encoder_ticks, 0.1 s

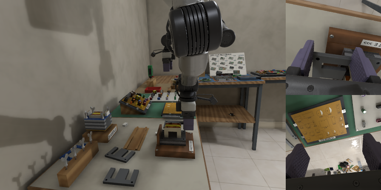R joints -42 9 1 139 7 -97 6, 143 -260 253, 0 0 -100, 1 -100 0, 94. L joints -17 38 -76 105 -8 -64 88, -11 164 70, 0 0 -100, -10 100 0, 64. Torso joints 656. Base. Camera -59 857 379, 32 -92 -25, -95 -31 -7
1573,2145,2057,3631,2127,946,2113,94,1859,2485,1183,3239,1953,1319,3052,64,656,0,0,2048

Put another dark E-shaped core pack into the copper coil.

1573,2145,2057,3631,2127,946,2112,94,1860,2486,1184,3238,1952,1321,3052,54,656,0,0,2048
